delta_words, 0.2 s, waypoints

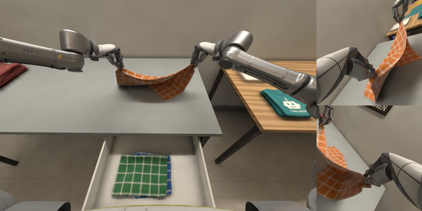R 201 342 620, -20 93 31, -52 -37 77, 0, tips 17 42 136, 27 55 136, 6 54 137, -11 51 131. L -209 345 592, 18 95 24, -58 30 -76, 0, tips 17 -42 135, 27 -55 136, 6 -55 136, -11 -52 132. Base. Head 0 49. Camera 1363, 0 75 66, 100 0 0

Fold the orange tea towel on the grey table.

R left 7 up 52 near 52 tipaway 2 cw 1 tipleft 1 open 1t503523491i496488495m500493496r500500500 L left 20 up 55 near 13 tipaway 4 cw 3 tipright 3 open 1t503478492i496514495m500507496r500500500 B500500500 E504500
